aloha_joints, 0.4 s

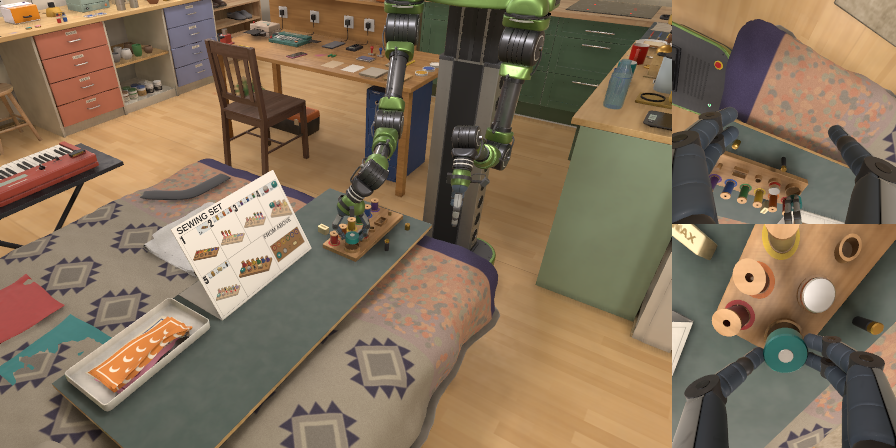R joints -21 38 55 -37 -82 -105, 687 -53 76, -1 2 -100, -61 79 3, 40, tips 0 -28 145, 12 29 146, -12 29 146. L joints -2 5 122 -14 -89 -162, 517 231 177, 1 0 -100, 94 34 1, 100, tips 0 59 146, 12 -58 146, -12 -58 146. Torso joints 535. Base. Camera 1828 671 1042, -68 -47 -56, -56 83 -1
[-0.038, 0.087, 2.132, -0.242, -1.547, -2.834, 0.79, 0.000, 0.059, 0.146, 0.012, -0.058, 0.146, -0.012, -0.058, 0.146, -0.368, 0.664, 0.956, -0.645, -1.427, -1.827, 0.32, 0.000, -0.028, 0.145, 0.012, 0.029, 0.146, -0.012, 0.029, 0.146, 0.535, 0.000, 0.000, 0.000]

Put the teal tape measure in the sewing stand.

[-0.038, 0.087, 2.132, -0.242, -1.547, -2.834, 0.79, 0.000, 0.059, 0.146, 0.012, -0.058, 0.147, -0.012, -0.058, 0.147, -0.365, 0.657, 0.961, -0.643, -1.414, -1.820, 0.20, 0.000, -0.022, 0.143, 0.012, 0.023, 0.145, -0.012, 0.025, 0.145, 0.535, 0.000, 0.000, 0.000]
